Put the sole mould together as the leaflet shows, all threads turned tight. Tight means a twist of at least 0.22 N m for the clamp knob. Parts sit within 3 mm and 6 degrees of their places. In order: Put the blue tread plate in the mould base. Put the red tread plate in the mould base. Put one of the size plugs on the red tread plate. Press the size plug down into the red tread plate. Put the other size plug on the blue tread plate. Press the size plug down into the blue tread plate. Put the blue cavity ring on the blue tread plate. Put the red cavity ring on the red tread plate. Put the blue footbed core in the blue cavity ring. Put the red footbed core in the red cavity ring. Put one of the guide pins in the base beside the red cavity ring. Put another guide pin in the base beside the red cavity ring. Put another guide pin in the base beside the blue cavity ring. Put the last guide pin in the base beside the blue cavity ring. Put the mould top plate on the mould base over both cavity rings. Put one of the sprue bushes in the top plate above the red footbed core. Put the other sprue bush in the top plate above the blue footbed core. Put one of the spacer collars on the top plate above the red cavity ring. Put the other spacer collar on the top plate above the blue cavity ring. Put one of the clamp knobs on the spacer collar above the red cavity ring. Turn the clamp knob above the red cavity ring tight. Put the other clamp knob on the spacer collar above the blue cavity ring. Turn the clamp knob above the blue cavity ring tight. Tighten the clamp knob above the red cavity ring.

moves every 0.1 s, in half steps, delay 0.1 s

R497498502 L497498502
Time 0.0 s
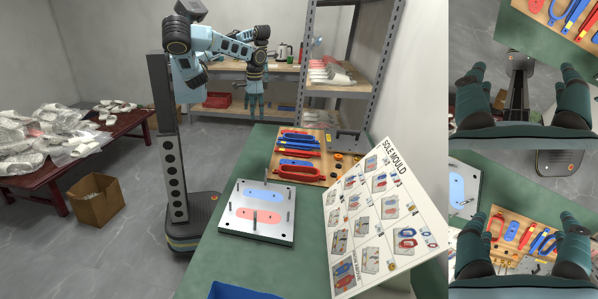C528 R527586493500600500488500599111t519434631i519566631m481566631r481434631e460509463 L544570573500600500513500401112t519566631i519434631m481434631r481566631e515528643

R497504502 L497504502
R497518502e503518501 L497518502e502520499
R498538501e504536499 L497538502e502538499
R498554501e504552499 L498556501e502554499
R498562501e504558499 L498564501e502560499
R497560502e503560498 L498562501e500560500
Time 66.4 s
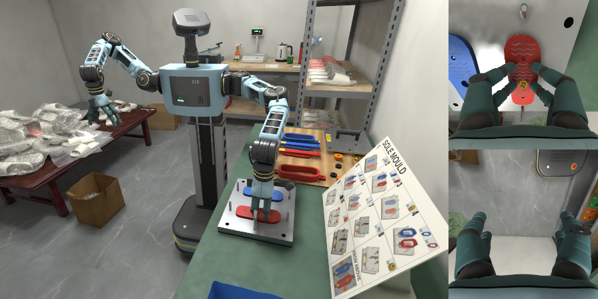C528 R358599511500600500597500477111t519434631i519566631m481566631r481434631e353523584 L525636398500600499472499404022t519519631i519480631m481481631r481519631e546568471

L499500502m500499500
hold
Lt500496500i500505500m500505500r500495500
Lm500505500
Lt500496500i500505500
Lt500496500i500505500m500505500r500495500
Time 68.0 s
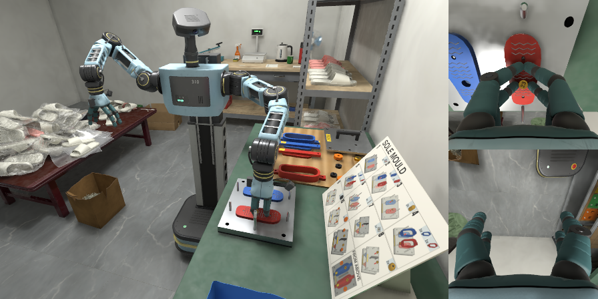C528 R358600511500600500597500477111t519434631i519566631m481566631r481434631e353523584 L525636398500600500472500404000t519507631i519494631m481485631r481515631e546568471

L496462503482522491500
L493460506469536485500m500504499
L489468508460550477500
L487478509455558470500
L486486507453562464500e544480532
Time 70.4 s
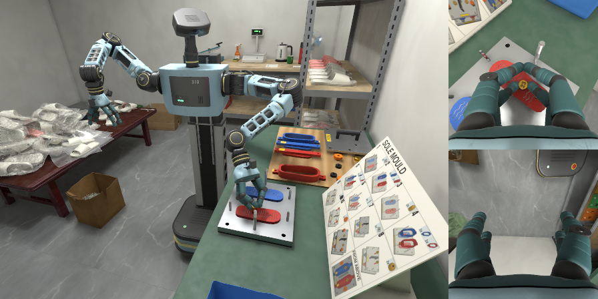C528 R358599511500600500597500477111t519434631i519566631m481566631r481434631e353523584 L520629398526568431407499464000t519507630i519494631m481486631r481514631e561564481

L501510503
L501510503
L501510503
L499512502
L499512502
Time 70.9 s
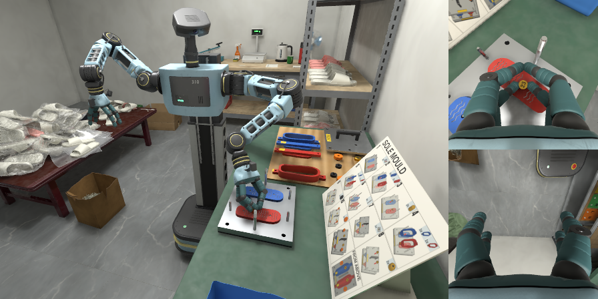C528 R358600511500600500597500477111t519434631i519566631m481566631r481434631e353523584 L520632398526568431407499464000t519507630i519494631m481486631r481514631e561564481

L499510502
L501508503
hold
L502504501
L502500501
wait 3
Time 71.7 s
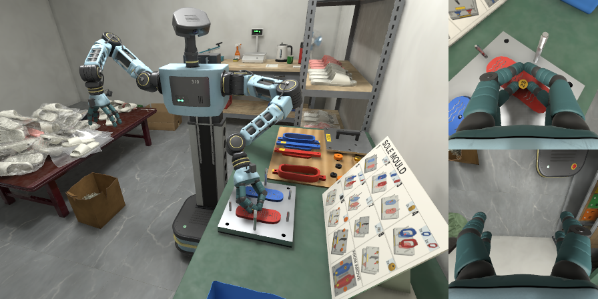C528 R358600511500600500597500477111t519434631i519566631m481566631r481434631e353523584 L520633398526568431407499464000t519507630i519494631m481486631r481514631e561565480

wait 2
L500498500
L500496500t500501500i500501499m500503499r500498499
Lt500506501i500494500m500499500r500501500
L500494500t500511501i500488500m500496500r500505500
L501486503t500511501i500487501m500495500r500505500
L501480503t500507500m500495500
L501482503m500497500
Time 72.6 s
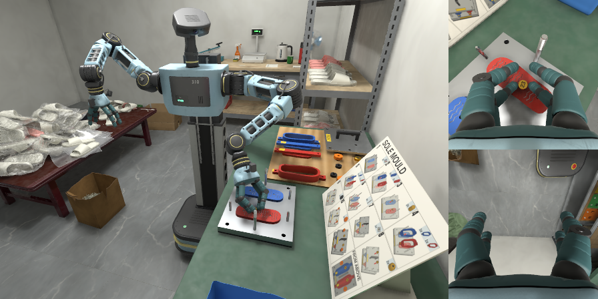C528 R358600511500600500597500477111t519434631i519566631m481566631r481434631e353523584 L520632398526568431407499464018t519518631i519484631m481482631r481518631e561565480

Lm500499500
hold
hold
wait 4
L502498501506500501500t500495500i500505500m500505500r500495500
L500498500510500502500
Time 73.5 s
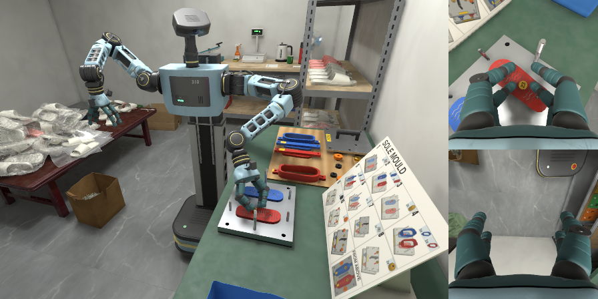C528 R358599511500600500597500477111t519434631i519566631m481566631r481434631e353523584 L520630398526568431407499464023t519519631i519481631m481480631r481519631e561564481

L501496498517500506500i500506500
L502496496524500509500t500495500i500506500m500505500r500495500
L503496495530500512500t500495500i500506500m500505500r500495500
L503496495532500513500t500495500i500506500m500505500r500495500
L503496495532500513500t500495500i500506500m500505500r500495500
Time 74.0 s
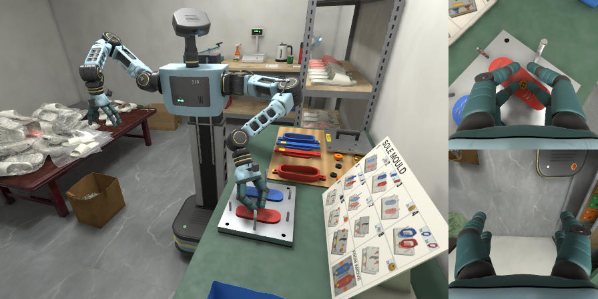C528 R358600511500600500597500477111t519434631i519566631m481566631r481434631e353523584 L521630398523577440407500464008t519512631i519488631m481487631r481513631e561563480

L503498495533500514500t500495500i500506500m500505500r500495500
L503498495534500512500t500495500m500505500r500495500
L503498493534500512500m500505500r500495500
L503498493532500511500t500497499i500505498m500504499r500496499
L503496493532500513500t500496498i500508497m500505498r500495498
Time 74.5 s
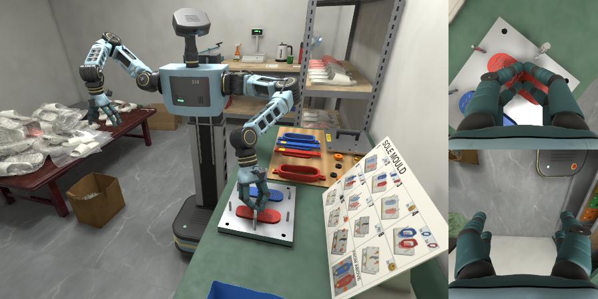C528 R358599511500600500597500477111t519434631i519566631m481566631r481434631e353523584 L521630397516590460407501464000t519507632i519493632m481493631r481507632e557562478

L503496495528500511500r500495497
L502496496523500511500i500507497
L501498498518500509500i500507497r500495498
L500498500513500506500t500496498r500495498
L500498500507500503500m500505498
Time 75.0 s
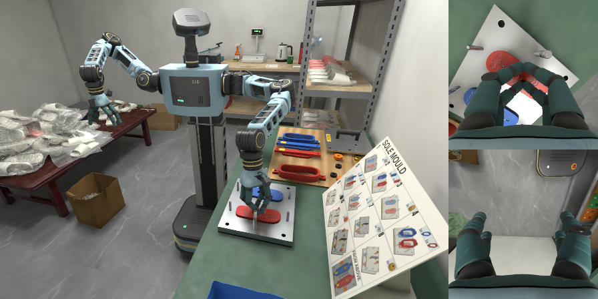C528 R358599511500600500597500477111t519434631i519566631m481566631r481434631e353523584 L521630396509597477407500464000t519506631i519494632m481493631r481506631e552562474

Li500506497
Lt500497499
hold
Lm500504498
Lt500497498
Li500505497
hold
Lr500496498
hold
Lt500498499
Li500505498
L501500503
L501504503i500504498
L501510503
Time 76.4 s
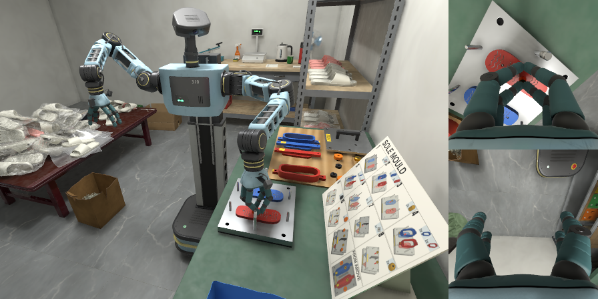C528 R358600511500600500597500477111t519434631i519566631m481566631r481434631e353523584 L521630395507598480407500464000t519507631i519494631m481493631r481506631e551563474

L501512503
L501512503
L499516502
L500518500m500503498
L501518498
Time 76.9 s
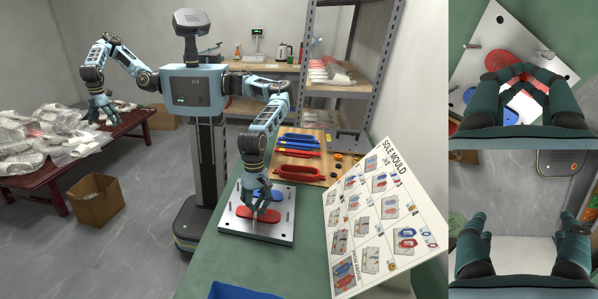C528 R358599511500600500597500477111t519434631i519566631m481566631r481434631e353523584 L521632396507598481407500464000t519507631i519494631m481493631r481506631e551563474

L500516500500500500500t500498499
L500520500m500504499r500497499
L502522501
L502526501
hold
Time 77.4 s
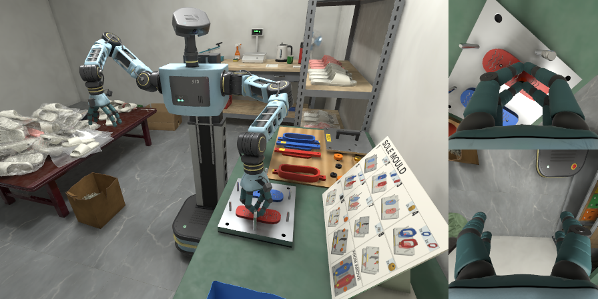C528 R358600511500600500597500477111t519434631i519566631m481566631r481434631e353523584 L521633396507598481407500464000t519507630i519494631m481492630r481505630e550564473

L503526499
L504502497500500500500
L503502499r500497499
hold
hold
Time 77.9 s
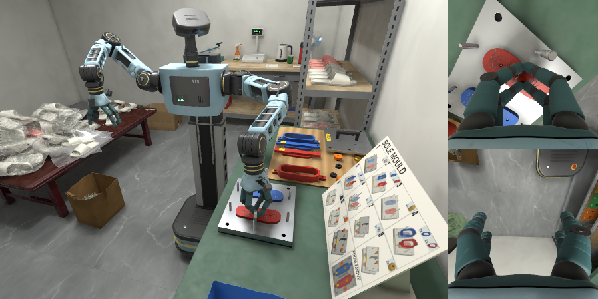C528 R358600511500600500597500477111t519434631i519566631m481566631r481434631e353523584 L521633396507598482407500464000t519507630i519494631m481493630r481506630e550564473

Lt500499499m500503499r500497499
Li500503498
L501502498498500499500r500497499
L500496500t500502500i500499499m500499500r500501500
L500488500t500509501i500490501m500491501r500509501
L500482500t500514501i500484501m500486501r500515501
